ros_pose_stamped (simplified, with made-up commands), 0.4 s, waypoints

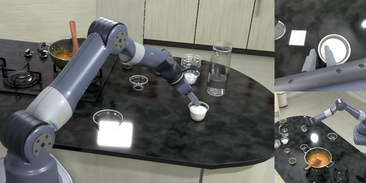R 760 83 45, 55 -33 -76, -45 -89 6, 24. Camera -256 -894 861, 52 70 -49, 81 -58 4
pose: {position: {x: 0.7602, y: 0.0831, z: 0.0451}, orientation: {x: 0.916, y: -0.206, z: 0.326, w: 0.107}}
gripper: {position: 0.0240}

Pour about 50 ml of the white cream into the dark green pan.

pose: {position: {x: 0.7600, y: 0.0834, z: 0.0455}, orientation: {x: 0.918, y: -0.199, z: 0.325, w: 0.107}}
gripper: {position: 0.0000}
